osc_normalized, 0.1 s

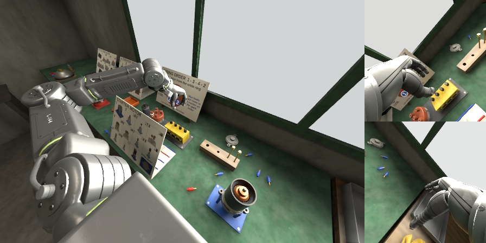R 454 -360 271, 0 0 -100, 98 17 0, 81, tips 13 -10 103, 20 89 105, 6 89 105, -8 34 55, -18 33 50. L 456 357 316, 0 0 -100, -98 18 0, 36, tips 12 -15 104, 20 -64 105, 5 -64 105, -9 -34 56, -17 -33 50. Base. Camera 117 52 663, 55 45 -70, 64 -77 0

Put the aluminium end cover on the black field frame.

[0.000, 0.000, 0.000, 0.000, 0.000, 0.000, -1.00, 0.000, 0.000, 0.000, 0.000, 0.000, 0.000, 0.000, 0.000, 0.000, 0.000, 0.000, 0.000, 0.000, 0.000, 0.000, -0.001, 0.002, 0.000, 0.000, 0.000, 0.000, 0.10, 0.000, 0.000, 0.000, 0.000, 0.000, 0.000, 0.000, 0.000, 0.000, 0.000, 0.000, 0.000, 0.000, 0.000, 0.000, 0.108, 0.028, 0.002]
